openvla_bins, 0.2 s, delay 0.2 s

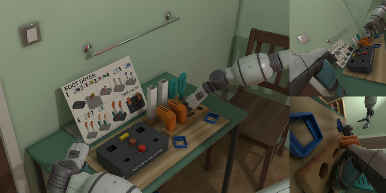R 186 61 1918, -59 34 74, -59 45 -67, 45, tips 22 13 153, 22 103 155, 9 54 93. L -221 250 1331, 0 50 87, 0 87 -50, 119, tips 22 14 152, 30 -130 154, 6 -130 154. Base. Camera 1183, 0 -82 -58

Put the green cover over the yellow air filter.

128 128 128 128 128 128 77 127 128 128 128 126 128 128 128 128 128 128 128 128 128 128 255 128 128 128 128 128 128 128 128 128 128 128 128
